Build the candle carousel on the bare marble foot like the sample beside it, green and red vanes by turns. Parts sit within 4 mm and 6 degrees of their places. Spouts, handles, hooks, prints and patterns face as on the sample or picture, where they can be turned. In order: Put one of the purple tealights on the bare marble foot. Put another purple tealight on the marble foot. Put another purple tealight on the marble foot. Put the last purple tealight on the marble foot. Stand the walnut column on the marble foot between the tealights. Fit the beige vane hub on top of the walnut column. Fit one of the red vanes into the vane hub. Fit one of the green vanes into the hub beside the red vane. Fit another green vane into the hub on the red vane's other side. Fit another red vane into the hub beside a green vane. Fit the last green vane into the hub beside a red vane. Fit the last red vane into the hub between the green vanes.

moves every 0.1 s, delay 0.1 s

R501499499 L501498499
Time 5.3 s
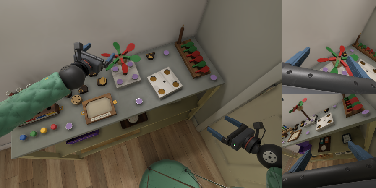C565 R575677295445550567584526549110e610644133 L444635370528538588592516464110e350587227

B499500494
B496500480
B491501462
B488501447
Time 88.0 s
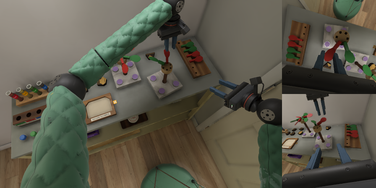C565 R568649330446547570580500561047e614682180 L525651383505598482405500469025e427614307

L534526535504535500500e550484525
L532530534504535500500e550487520
L527532529504534499500
L526534527504535499500
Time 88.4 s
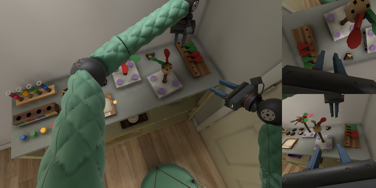C565 R569649330446547570580500561047e614682180 L539662398497599486402500518025e446607317

L524536525504535498500
L523537523504534498500
L522538521504535498500
L522539521504535497500
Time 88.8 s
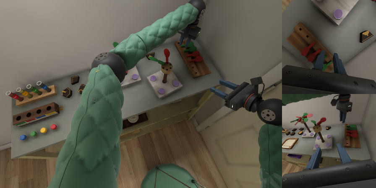C565 R569649330446547570580500561047e614682180 L549678409494599492422500563025e463606321

L519537519503533497500
L516532515502529497500e546500499
L513525511502522498500
L508517507502516498500
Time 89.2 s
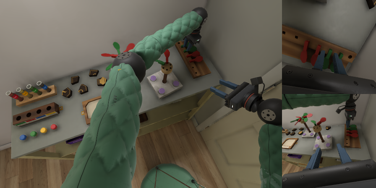C565 R569649330446547570580500561047e614682180 L557693417495600497458500591025e480607322

L503508502501508499500
hold
hold
hold
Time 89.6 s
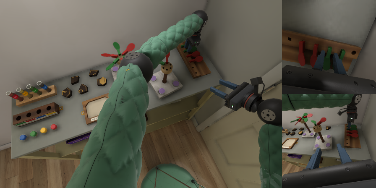C565 R569649330446547570579500561047e614682180 L559696419496600499467500595025e486607322

L499503498
L498507498500500499500
L498509498
L498508498
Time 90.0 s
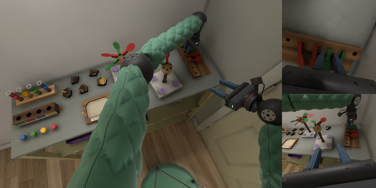C565 R569649330446547570579500561047e614682180 L558699419496600499467500595025e487608321

L499504498
hold
hold
L499497498500500500475
hold
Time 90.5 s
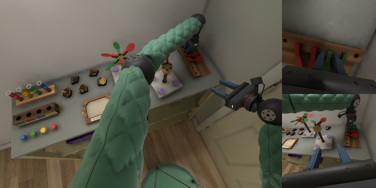C565 R569649330446547570579500561047e614682180 L558701418497600499467500594025e488609321

hold
hold
hold
hold
L500490499
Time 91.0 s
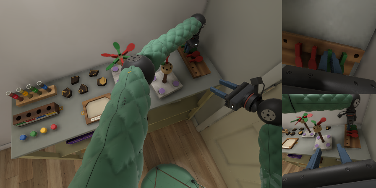C565 R569649330446547570579500561047e614682180 L558701418496600499467500594010e488609321

L500483499
L500479499
L499480497
L497480492500499499500
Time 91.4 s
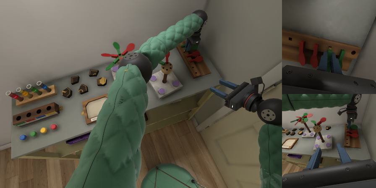C565 R569649330446547570579500561047e614682180 L559695419496600499467500594010e486608322

L494478487
L488472479500499499500e467496503
L484464471500498499500e457494502
L480460464500497499500e450495499
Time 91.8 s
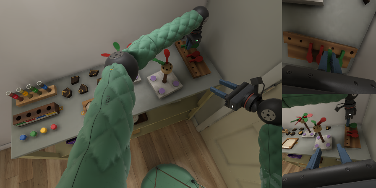C565 R569649330446547570579500561047e614682180 L556685412497600500466499594010e474607322

L478458460500497499500
L475461458500497499500
L473463457499497499500
L471467455499497499500
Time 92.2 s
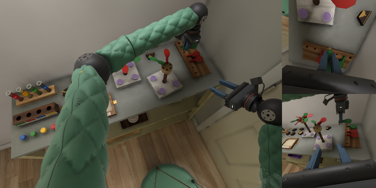C565 R569649330446547570579500561047e614682180 L547669396499600501462499592010e450605320

L471469456499497499500
L470472456500497499500e456496486
L471476457500497499500e459496485
L475484464499497499500e467498486
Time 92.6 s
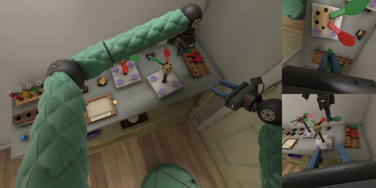C565 R569649330446547570579500561047e614682180 L536657378500600501458499591010e429604313

L480491472499498499500
L486498482
L491502489
L497502495
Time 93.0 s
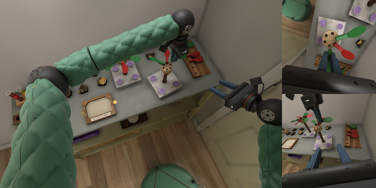C565 R568649330446547570579500561047e614682180 L528655368502600501456500590010e417603308

hold
hold
L500499498
L500501498500499501500
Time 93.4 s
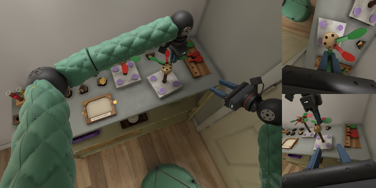C565 R568649330446547570579500561047e614682180 L528655367501600500456500590010e416604307

L500503498
L501504499
L501504499
L501504499
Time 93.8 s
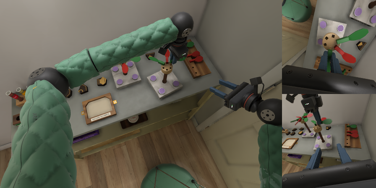C565 R568649330446547570579500561047e614682180 L527657367501600500455500589010e416604307

L500504499
L500504499500500501500
L500505498
L500506498499500501500
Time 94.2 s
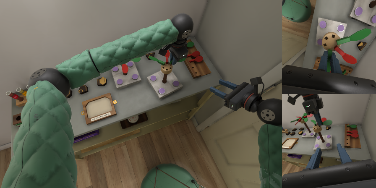C565 R568649330446547570580500561047e614682180 L528659367500600500455500589010e417605306

L500508498499500501500
L500509498
L499510498
L499511497
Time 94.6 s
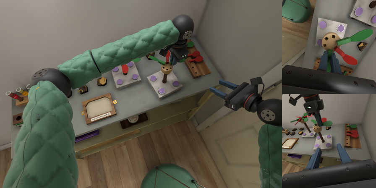C565 R569649330446547570579500561047e614682180 L528660367499600500455500589010e418605307

L498511497
L498512497
L498513496
L498513496
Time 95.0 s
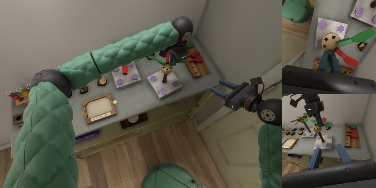C565 R569649330446547570579500561047e614682181 L528662367499600500455500589010e418606306

L500499499500500500500
hold
hold
hold
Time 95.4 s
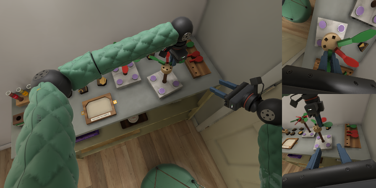C565 R568649330446547570579500561047e614682181 L528662367499600500455500589010e418607306

hold
hold
hold
hold
